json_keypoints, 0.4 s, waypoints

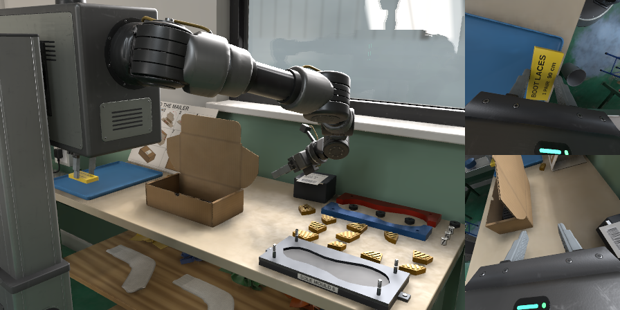R 636 -142 945, -6 82 -57, 100 7 -1, 60. L 328 492 873, -14 -1 -99, -99 -5 14, 49. Base. Camera -444 -859 1346, 73 63 -26, 65 -76 1
{"right": {"points": [643.9, -240.4, 1013.6, 596.0, -145.1, 945.4, 676.1, -139.6, 944.2]}, "left": {"points": [344.5, 493.1, 992.1, 293.9, 490.2, 878.0, 362.1, 493.4, 868.5]}, "base": [0.0, 0.0, 0.000]}

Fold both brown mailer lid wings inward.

{"right": {"points": [643.8, -240.9, 1013.5, 596.0, -145.6, 945.3, 676.1, -140.1, 944.2]}, "left": {"points": [377.1, 427.5, 1049.4, 336.1, 425.0, 933.4, 390.8, 427.6, 927.1]}, "base": [-0.1, 0.0, 0.000]}
